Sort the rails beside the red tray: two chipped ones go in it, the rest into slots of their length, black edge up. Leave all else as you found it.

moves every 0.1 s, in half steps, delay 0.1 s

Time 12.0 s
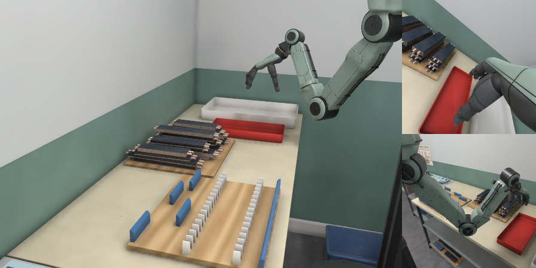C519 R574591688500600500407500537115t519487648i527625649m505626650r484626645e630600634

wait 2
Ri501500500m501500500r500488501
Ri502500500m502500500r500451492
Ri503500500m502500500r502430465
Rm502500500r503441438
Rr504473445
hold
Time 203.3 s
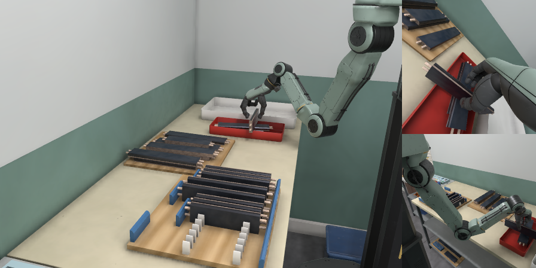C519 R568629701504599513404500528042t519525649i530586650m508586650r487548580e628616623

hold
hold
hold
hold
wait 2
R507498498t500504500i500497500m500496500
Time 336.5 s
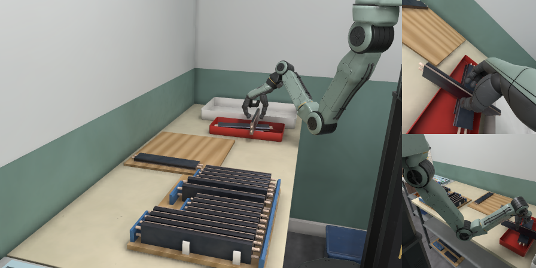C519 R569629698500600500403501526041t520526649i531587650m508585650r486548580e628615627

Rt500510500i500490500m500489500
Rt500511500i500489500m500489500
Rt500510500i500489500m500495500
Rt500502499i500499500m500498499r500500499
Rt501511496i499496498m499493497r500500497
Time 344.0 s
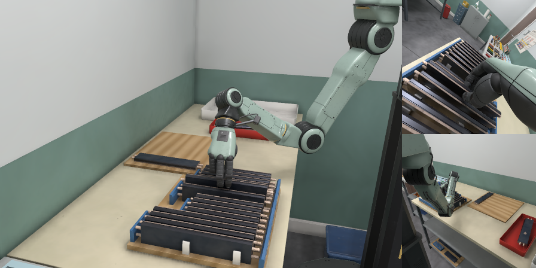C519 R521631517500600499478499402011t519541648i530572649m508570649r486551567e597612571

Rt500499500m500501500
Ri500501499
R500496502t500499500m500501499
R500490502500502500500t500497500i500503500m500503499
R496486507500508500500t500492500i500507501m500508500r500499504
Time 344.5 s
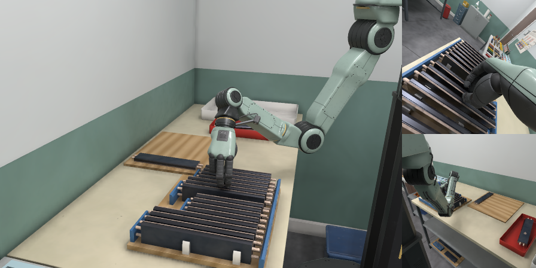C519 R521630518500600499478499402014t519540648i530573648m508572650r486551567e596612571

R490486514500516500500t500489500i500511501m500511500r500499506
R481488528498532500500t500488501i500513501m500513501r500499506
R474490541499546498500t500488501i500513501m500512501r500499507
R466490556499560498500t500488500i500513500m500512500r500499506
R458490562499572498500t501488500i500512500m500511500r500499505
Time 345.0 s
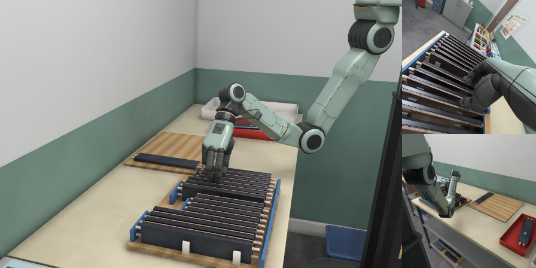C519 R516627525501600498450499413047t519524649i530590650m508589650r487549576e598613573

R457492568498576500500t501488500i500512500m500511500
R457492568498576500500t500491500m500509500
R457494568498578500500t500495500i500504500m500505500
R454492569498578500500i501500500
R454492569498578500500i500499500
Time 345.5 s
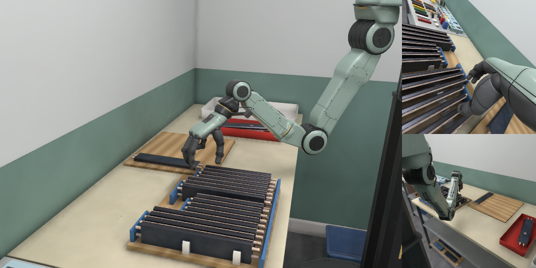C519 R504625544500600494405499470075t519510649i530604650m508603650r487549579e602615576

R455492567498578501500i500499500
R457492566500578502500
R457492568500578502500
R457490568500578502500
R457490568500578502500
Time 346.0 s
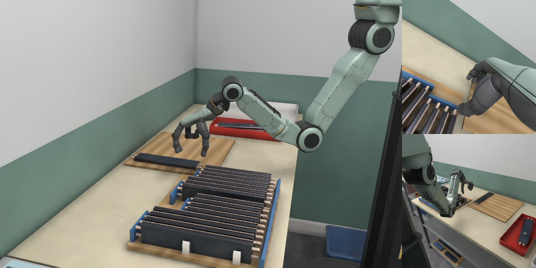C519 R493622561495600492407498536075t519509649i531603650m508603650r487549579e596612574

R455490565500578502500
R455492565501578502500
R458490564501576504500
R458490562501574504500
R462492557501566502500
